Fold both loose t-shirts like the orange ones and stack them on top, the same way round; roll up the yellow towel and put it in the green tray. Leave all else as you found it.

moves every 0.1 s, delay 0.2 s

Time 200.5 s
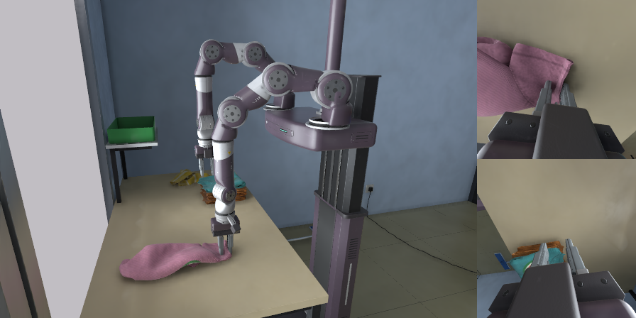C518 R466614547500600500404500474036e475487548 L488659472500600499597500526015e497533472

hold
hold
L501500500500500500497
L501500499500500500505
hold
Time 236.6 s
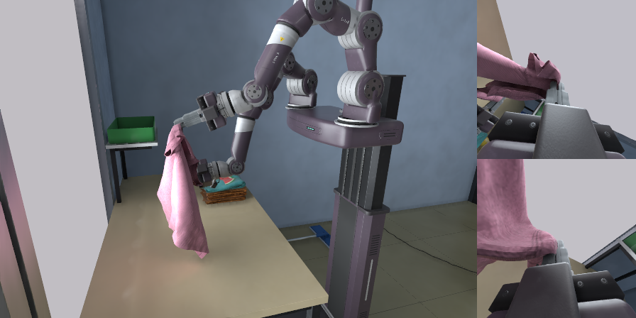C518 R439596497404516478473428564006e519524527 L456540446407536502464407496003e549464458

R489474511514496502500 L497508486
R489474511514496502500 L497508486501500501500
R489474511513497501500 L496508486502501502500
R489473511513497501500 L495508486
R489473510514496501500 L495508487501501502500
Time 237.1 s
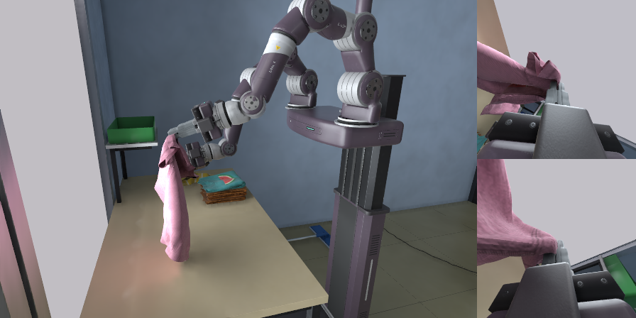C518 R433584502405521475470415543007e516512532 L454545439406534504465406495003e546468453

R489473510514496501500 L495508487
R490472509513496501500 L494508488501501502500
R490471509513497502500 L493508488501501502500
R490472508513497502500 L493508489501501502500
R491472508514496501500 L493507489
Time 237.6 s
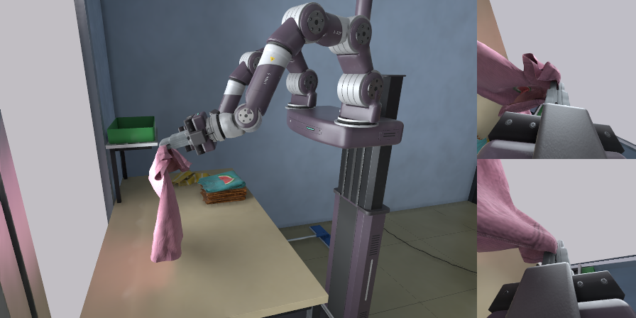C518 R427569507407526474469407518006e515498538 L450550431405532507468406493003e542475447

R491471507514496501500 L492508489501500502500
R492473506512497501500 L492507491501501502500
R495483504507498500500 L496504495
hold
R501498501
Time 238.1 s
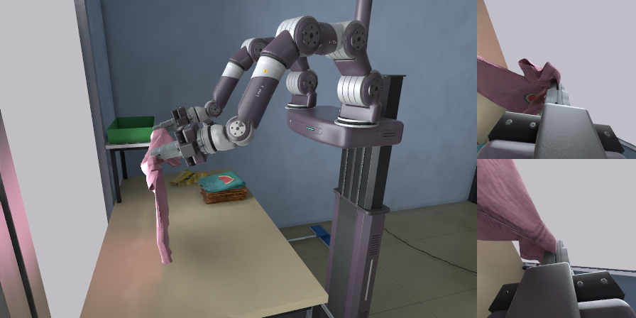C518 R422555511408531475470405492006e517484543 L445555425405529510470405492003e537484441

hold
hold
R501499501
hold
L500498502
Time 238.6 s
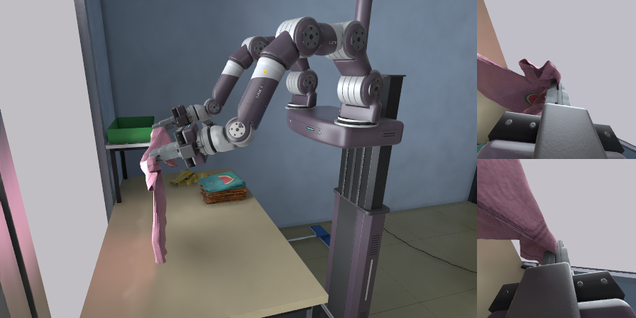C518 R422555511408531475470405492006e517484543 L445555425405529510470405492003e537484441

hold
hold
hold
hold
hold
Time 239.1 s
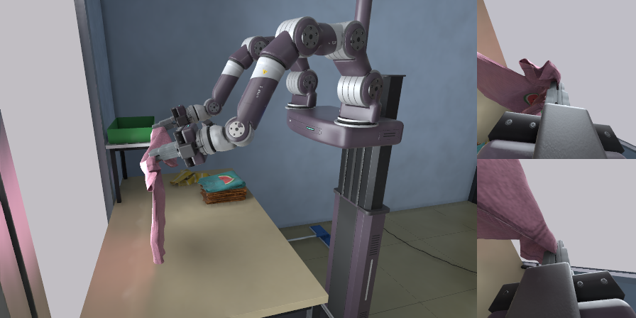C518 R422555511408531475470405492007e517484543 L445555425405529510470405492003e537484441

hold
hold
hold
hold
hold
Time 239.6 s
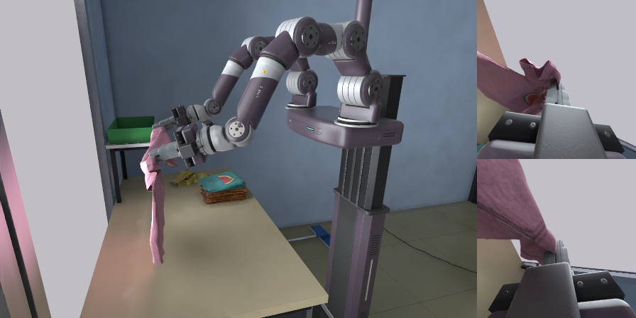C518 R422555511408531475470405492006e517484543 L445555425405529510470405492003e537484441

hold
hold
hold
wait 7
R485500499500500502500 L486500497499498502500
R470502496499500504500 L472502493498496504500
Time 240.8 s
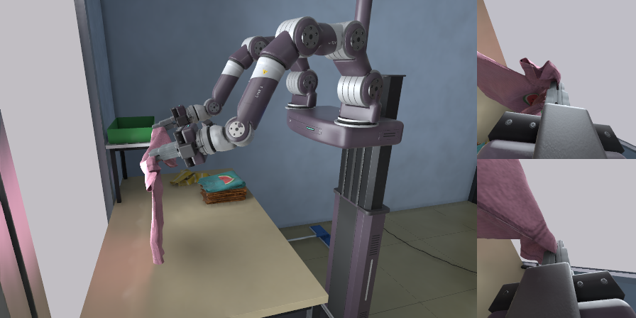C518 R422555511408531475470405492006e517484543 L445555425405529510470405492003e537484441

R468507496499500505500 L469507493498495504500
R474510498499500505500 L475510494498495504500
R484511499498500505500 L484511496497495505500
R493512501498500504500 L494511497497495505500
R502517503500500502500 L503517500499496502500
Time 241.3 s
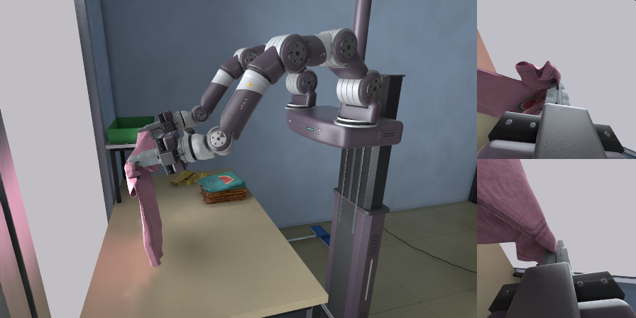C518 R408559509406524475477403493007e509494542 L431558422403524503476403494003e531493442

R509523504501500499500 L509524502501498499500
R513529505501500497500 L513529503501500497500
R514531506501500496500 L516531503501500496500
R516528506501500495500 L517528504501501495500
R518526507501500494500 L518526505502501494500
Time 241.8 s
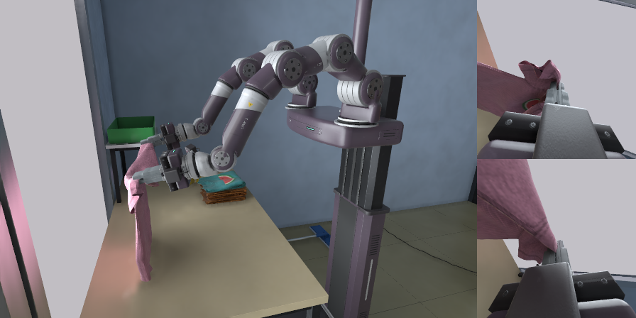C518 R410571510407525475476403493006e507503541 L434571422403524499476403493003e529502442

R520524507502500494500 L519524506503501494500
R521523507502500493500 L521523507503502494500
R522522507502500493500e500501500 L522522507502502494500e506507498
R522522507502500493500e504504500 L522522507502502493500e503505500
R523522507502500493500 L522522506503502493500e503504497
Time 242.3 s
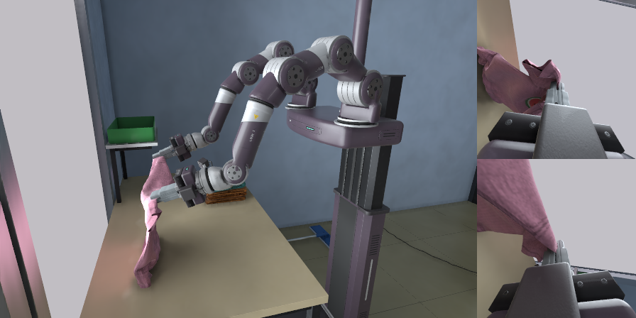C518 R420585514410536476465407491007e508506541 L444585425406534502466407490003e530506440

R524523507502500493500 L524523507503502493500e503505496
R525524508502500492500 L525523507503501492500e505506497
R526524509503500491500 L526524508503501491500e505505497
R528524509503500491500 L528524509504502491500
R529525509503500491500 L530525509504502491500
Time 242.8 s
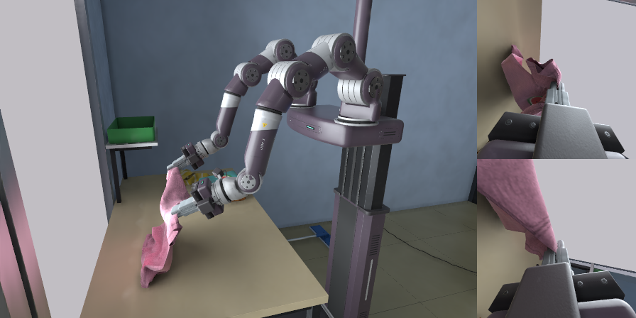C518 R434599517417551478451414486006e510507541 L458599428413548507451414487003e534509438

R530525509503500490500 L530526509504501490500
R530523509502500490500 L529524509503501490500
R529523509502500491500 L529523509503502490500
R529522509503500491500 L529522510504502491500
R528521509503500490500 L528521509504501491500
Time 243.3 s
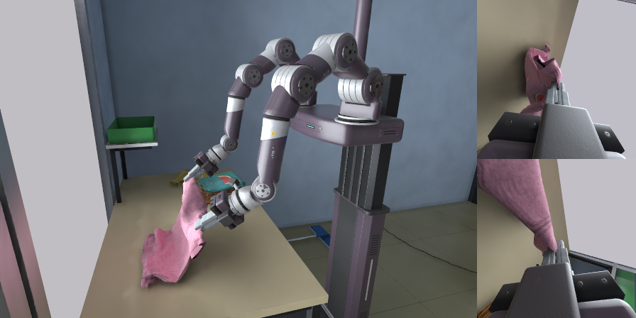C518 R450613522427565480437424483007e512509541 L474613433423562513437424483003e536511436

R528521509503500490500 L528520508503500491500
R528520509503500491500 L528520508502500491500
R528520509503500491500 L527520509502500490500
R527519508502500491500 L527519509503500490500
R526517508502500491500 L527518508503500491500
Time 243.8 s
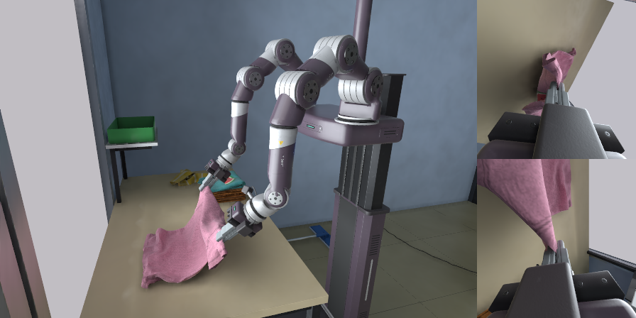C518 R463624525438577484426436480006e512511540 L487624436432572517426435480003e537514434

R525516508503500491500 L525516507502500491500
R523515507503500491500 L523514508502500491500
R521513507502500492500 L522513508502500492500
R520512507502500493500 L520512506502500493500
R519511507502500494500 L518511506502500493500
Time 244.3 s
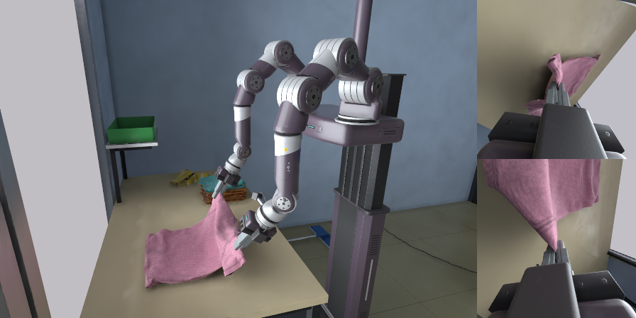C518 R476633529452587487416450477007e513514540 L500633440445581521417449477003e538517432

R518510506501500494500 L518510506502500493500
R517508505501500494500 L517508505501500494500
R515507505502500495500 L515507505501500494500
R509504503501500497500 L509504504
hold
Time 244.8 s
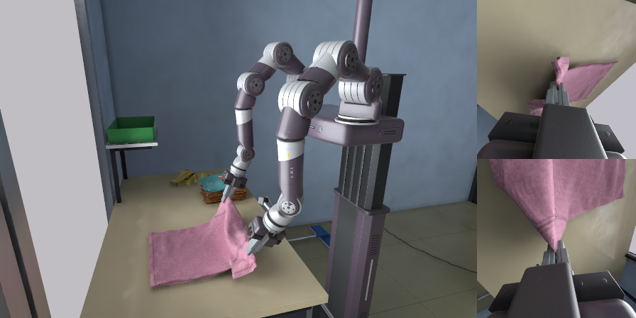C518 R486639532463592490411461476007e513517539 L510639443456587523411461476003e539520431

R501499501
L501499500
hold
hold
hold
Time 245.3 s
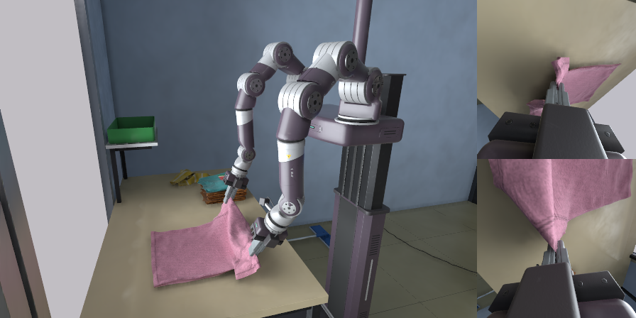C518 R487640532464593490411462476007e513517539 L511640443457587523411462476003e539520431

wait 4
R505505503499500502500 L505504503500500502500
R509510505499500503500 L510510504499500503500
R511512506499500504500 L512512504498500504500
R511513505499500505500 L511512504498500505500
R510514505498500506500 L510513504499500505500
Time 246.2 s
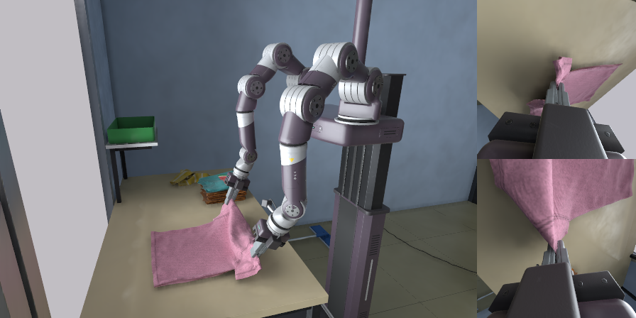C518 R488642533462592490411460476007e514520540 L513642444455586523412460476003e540523431

R510514504498500506500 L510515503499500505500
R509514504498500505500 L509515502498500506500
R509514503498500505500 L509514502498499506500
R507512503499500505500 L508511502498499505500
R506510503499500504500 L507509503498500504500
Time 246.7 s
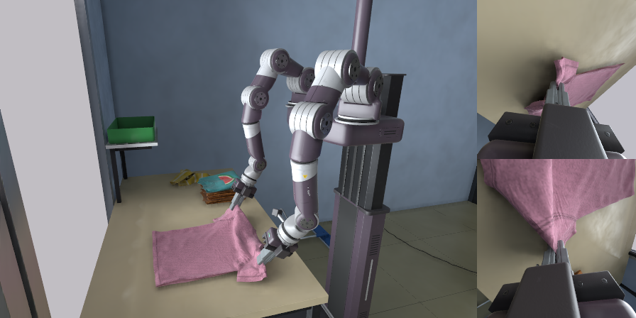C518 R493650535453587487416451477006e517530540 L518650445447582522416451477003e547534430

R505508502499500504500 L506508502499500503500
R505507502499500503500 L504507502499500503500
R503504501499500502500
L501500501
R501499501
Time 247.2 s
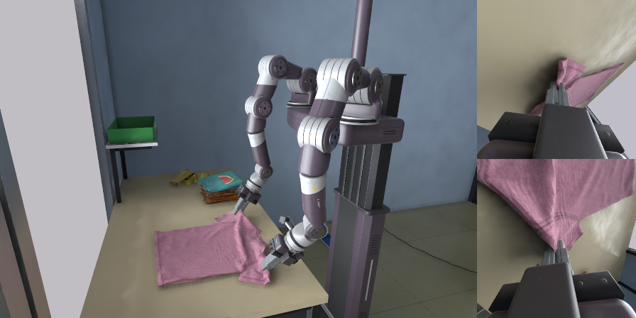C518 R496656535447583486419445478006e521539540 L521656446441578519420444478003e552542430

hold
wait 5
R501500501500500500504 L501499501500500500510
R501499501 L501499501500500500507
R501499501500500500497
R501499501500500500495 L501499500
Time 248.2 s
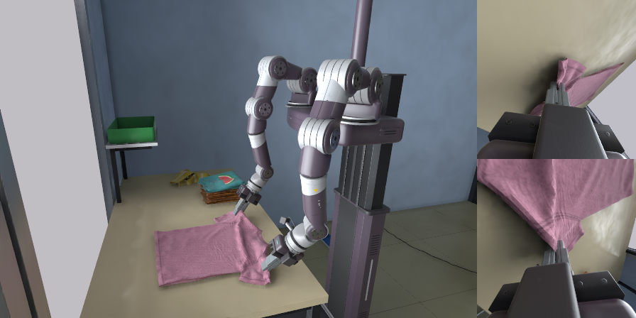C518 R497656535446583486420444478011e521540540 L521656446441578519420444478006e552542430

R501499501500500500505
R501499501500500500507
hold
hold
R501499501500500500510 L501499501500500500510
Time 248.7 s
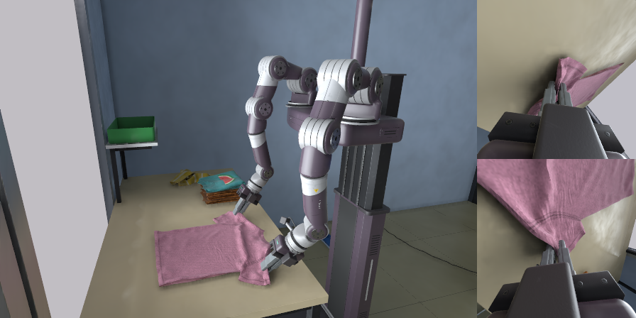C518 R497656536446583486420444478010e521539540 L521656446441578519420444478010e552542430

R502499501 L502499501
R505498502 L506497502
R510496503 L511496502
R515494505 L516494503
R519492506 L519493503
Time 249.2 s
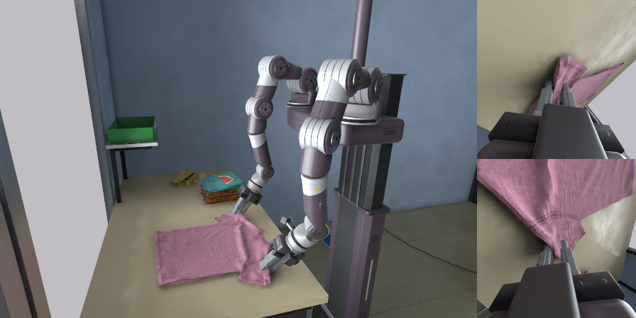C518 R498655536446583486420445478020e522539539 L523655446441578519420444478020e553542429

R520489506 L520490503
R517485505 L518486503
R514483505 L514482501
R510481504 L511481501
R506481502500500500496 L507482501497500499496
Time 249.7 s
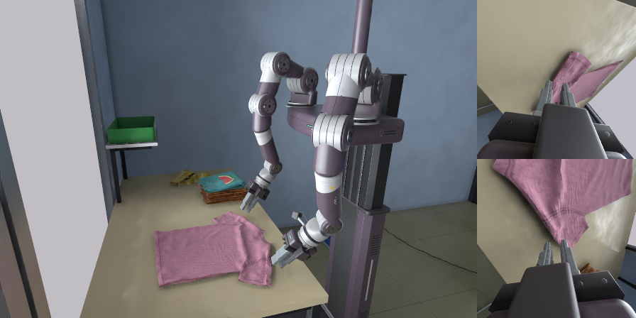C518 R507650538446583486420445478020e524535538 L531651447440578519420444478020e559538425

R502484501500500498500 L501484499491499496500
R497487500501500496496 L497487498486498493494
R493489500501500496500 L493488499484498492500
R489490499501500496500 L490489499484498492497
R485491497501500495500 L486491498484498492500
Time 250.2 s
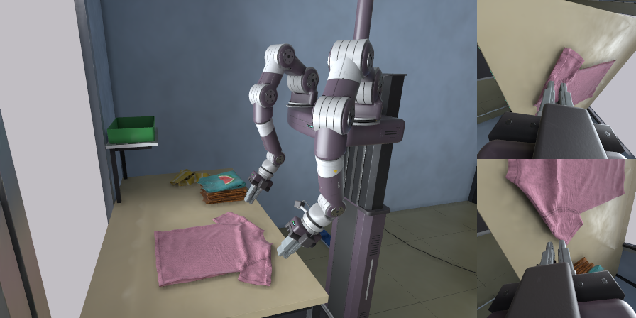C518 R509642539449585487418447478012e524526537 L534642446445583509417446483012e556528427

R486493496501500496500 L487493499487499494500
R494496499 L492495500493499497500
R499498499500500500503 Le500497510
L501499500500500500500
hold
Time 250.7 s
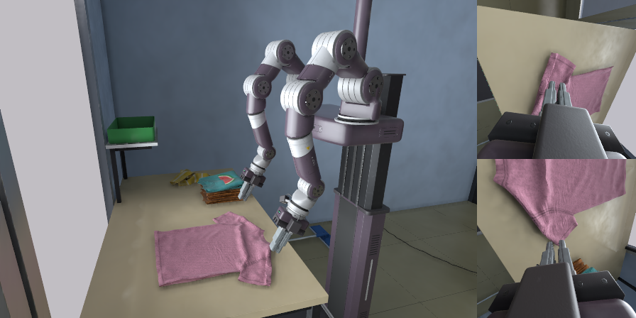C518 R503638538455588488415453477012e519519538 L528638445455588487412454493008e543520446

R501499501500500500494
hold
hold
hold
hold
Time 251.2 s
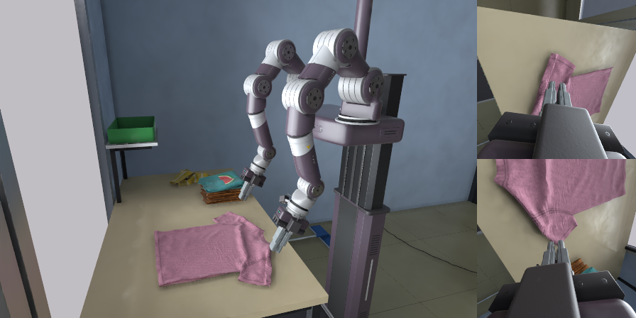C518 R503638537455588488415453477007e519519538 L528638445455588488412454493008e543519446

hold
hold
R501500500
hold
R501500500
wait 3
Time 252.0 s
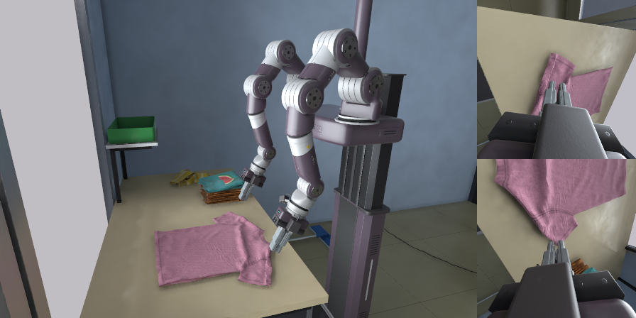C518 R503638537455588488415453477007e519519538 L528638445455588488412454493008e543519446

hold
hold
hold
R500498500
hold
R501499501
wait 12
R493494495502493500500 L499496507498506498500
R486489489505485500503 L496492513496512496503
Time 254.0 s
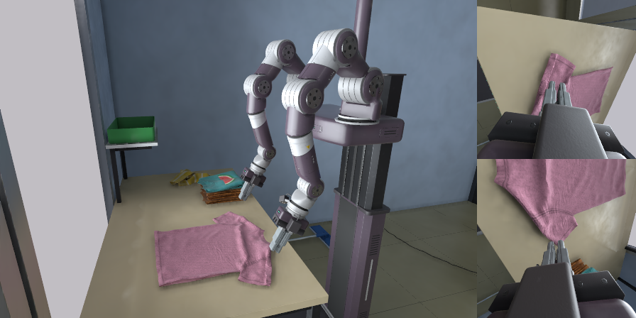C518 R503638537455588488415453477007e519519538 L528638445455588488412454493008e543519446

R483487487506482500503 L495490515496514495503
R481487486506482500496 L495490516496514495496
R481487485506483499500 L496490516496514495500
R482488484506483499492 L495490515496514496491
R481488483506482500500 L495490515496514496500
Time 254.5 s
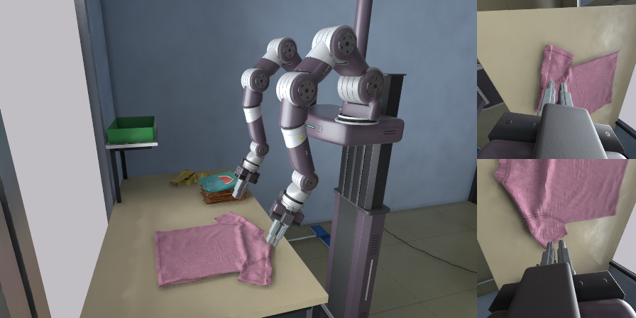C518 R496633532458590485423456453008e516512538 L526634451459591491409460513009e540514452

R481489484506484500500 L495491514496514496500
R488493490503490500500 L497494509497509497500e489494507
R497497497
hold
R501499500500500500500
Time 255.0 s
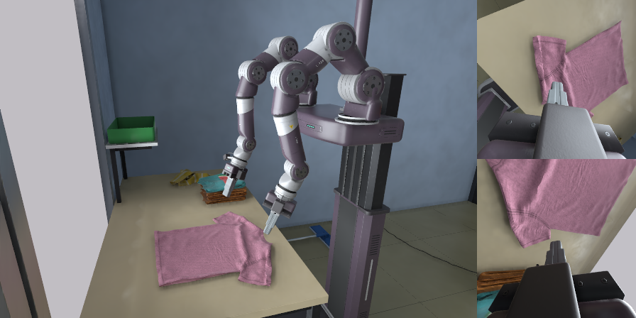C518 R486628524464592483439463430000e514506537 L524630458463593493413468537000e535508459

hold
hold
hold
hold
hold
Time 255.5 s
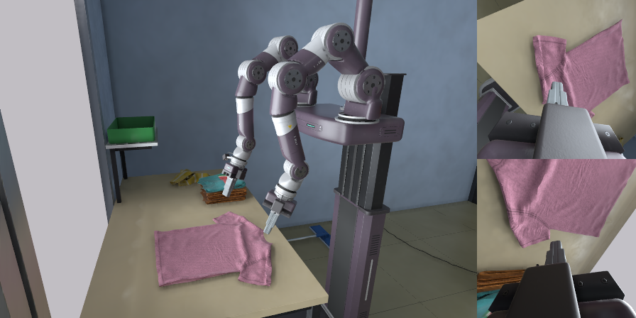C518 R486627524464592483440463429000e514505537 L524630458464593493413468537000e534508459

R499498499501498500500 L501499502500501500500
R491495492503492500500 L499495508498506498500
R482491485504488499500 L496491514497510495500
R479489482504490497500 L496490516499508491500
R478489481504495495500 L496489516501504489500
R476489479504497495500 L497489517502501487500
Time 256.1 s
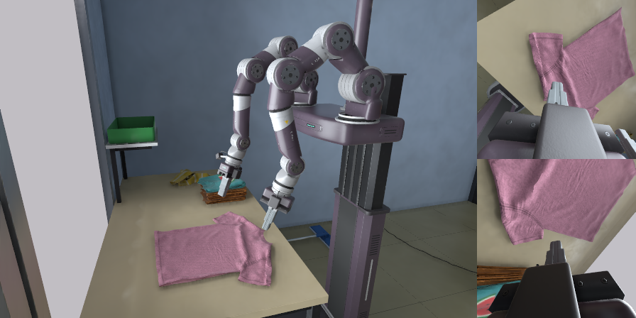C518 R481625519467593483448467421000e513504536 L523628462468594494415474546000e533506463

R476489478503498495500 L497489516502500487500
R476489477503498495500 L498489516501501487500
R476490477504498495500 L497488517501501487500
R474490476504498495500 L497487518502501486500
R475490477503498495500 L497488516502500487500
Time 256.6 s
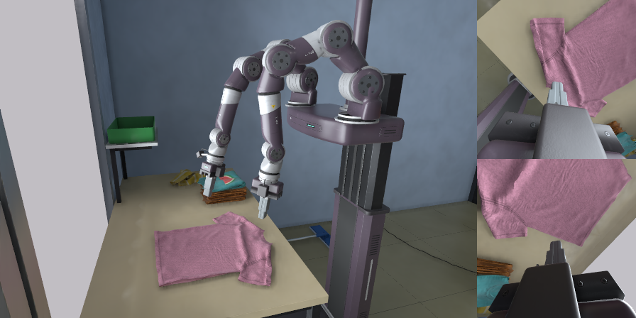C518 R466619506479597488450479416000e508503530 L520621471492600496412495548000e529495474

R479492480502498496500 L497490512501500489500
R483494484501498497500 L498493512502500492500
R486495486501499497500 L498494515504500493500
R490495489501499498500 L501494510501501494500
R495496494 L503496502
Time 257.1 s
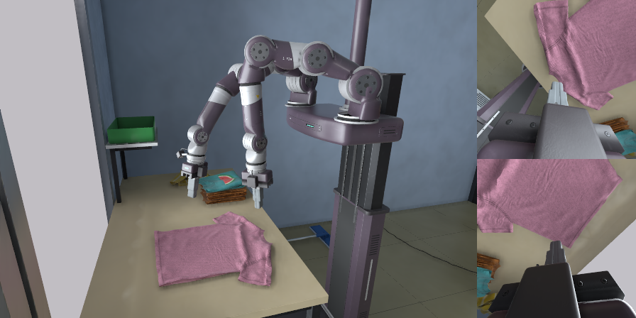C518 R455616497487599492452486414000e505508527 L518616478509600500413508548000e517490478

hold
L501500499
hold
hold
hold
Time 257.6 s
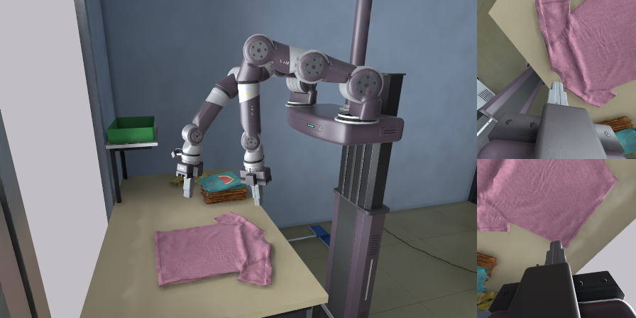C518 R453615495488599492452488413000e504511525 L519615479514599499414512549000e516489480

hold
hold
L501500500
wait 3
R501501500 L501501500
R501506500e500509500 L501506500e500507500
R501513501e500516500 L501512500e500514500
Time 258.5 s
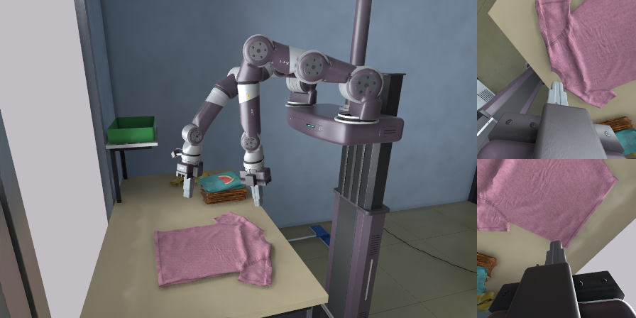C518 R453615495488599492452487413000e504511525 L519615479513599499414512549000e516489480

R501519501e500521500 L501518501e500520500
R501523500e499525499 L501523501e499525500
R501524500e499526499 L501525500e499526500
R501523500e500525500 L501524500e499525499
R501520501e500524500 L501521500e500523500
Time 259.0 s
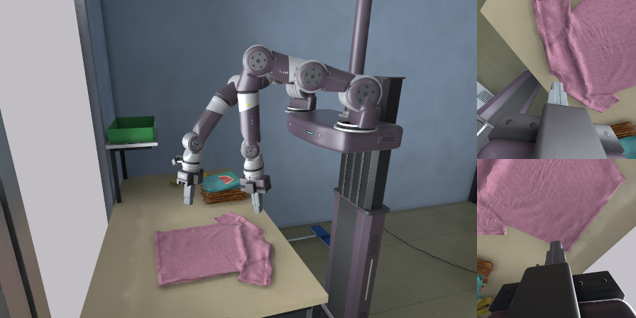C518 R453624495488599492452488413000e504520525 L519624479514599499414512549000e516498480

R501521501e500524500 L501521500e500523500
R501521500e499524499 L502521500e500523500
R501520500e500523499 L501520500e500522500
R501521500e500524500 L501521500e499523500
R501517501e500520500 L501518501e500519500
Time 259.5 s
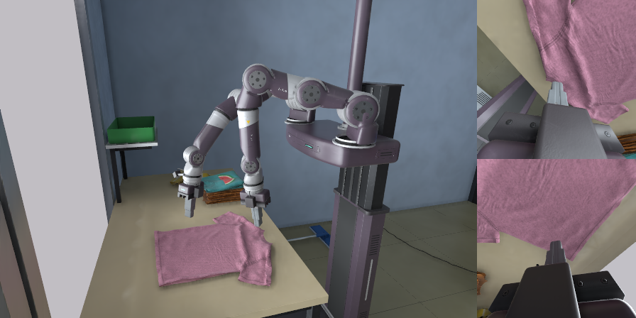C518 R453636495488599492452487413000e504532525 L519636479513599499414512549000e516510480

R501518501e500520500 L501518501e500520500
R501518500e499521499 L501519500e500520500
R501519500e500522499 L501520500e500521499
R501519500e500522500 L501520500e500521500
R501517501e500520500 L501517500e501518500
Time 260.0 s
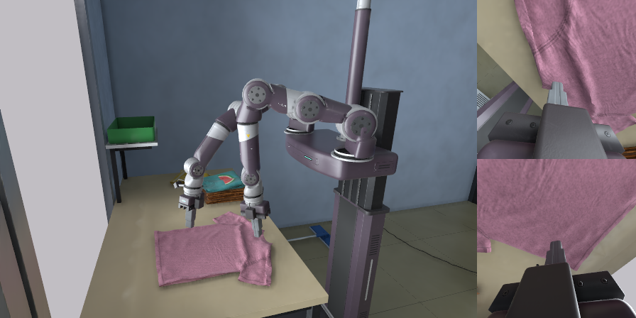C518 R453647495488599492452487413000e504543525 L519647479513599499414512549000e516521480

R501512501e500515500 L501512500e502513500
R501506501 L501505500
hold
hold
R502500500
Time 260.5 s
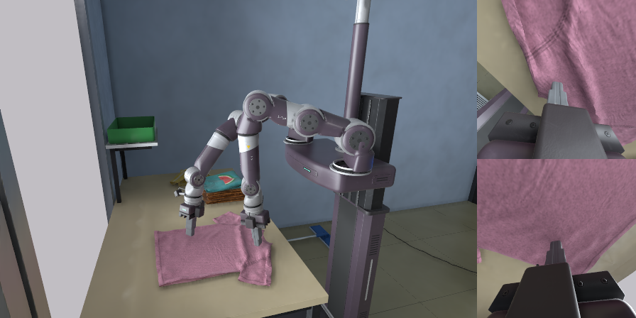C518 R452655495488599492452487413000e504551526 L519655479513599499414512549000e516529480

hold
hold
R501503500 L500503501
R501507500501500500500 L500508501
R501509500 L501510501500499499500
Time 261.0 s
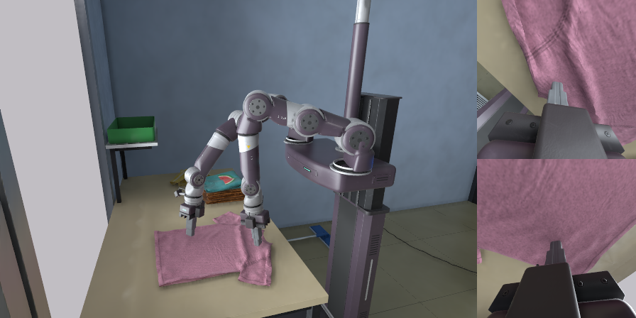C518 R453655495488599492452487413000e504551525 L519655479513599499414512549000e516529479

R501510500 L501510500
R501507500 L501507500
hold
hold
hold
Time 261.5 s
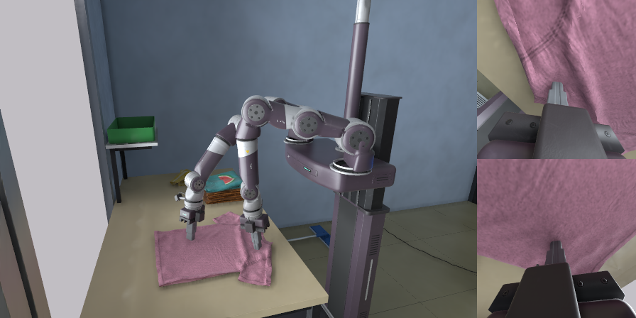C518 R453660494488599493452488413000e504556525 L519659479514599499413513548000e515533480

R501501502500501500500 L500502499500501500500
R502501505500505499500 L500502494500505501500
R504501508500509498500 L499502488501509502500
R505501509500510498500 L499502485502510502500
R505501510500510499500 L499502485502510502500
